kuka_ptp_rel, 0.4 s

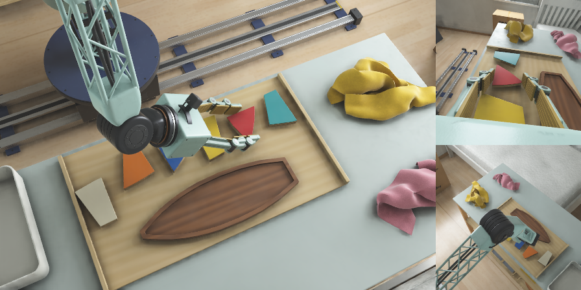R joints 7 60 98 70 59 26, 832 177 843, 1 81 -58, 100 -2 0, 84. Torso joints 144. Camera 1269 -149 1804, -38 23 -89, 45 89 4

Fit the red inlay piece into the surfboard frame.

PTP_REL {A1 2.12, A2 -3.26, A3 2.23, A4 2.72, A5 -0.84, A6 1.59}
GRIP(73.2)
